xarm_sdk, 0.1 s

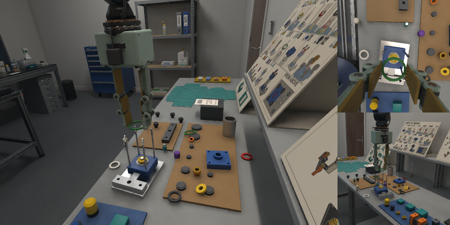R 643 148 1000, 1 0 -100, 89 -45 1, 53. Camera 707 -368 1248, 6 91 -42, 99 -9 -5
arm.set_servo_cartesian([643.4, 147.5, 1000.1, 179.6, -0.4, 63.5])
arm.set_gripper_position(254)

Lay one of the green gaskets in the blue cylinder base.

arm.set_servo_cartesian([642.9, 146.7, 991.1, 179.8, 0.0, 63.4])
arm.set_gripper_position(210)
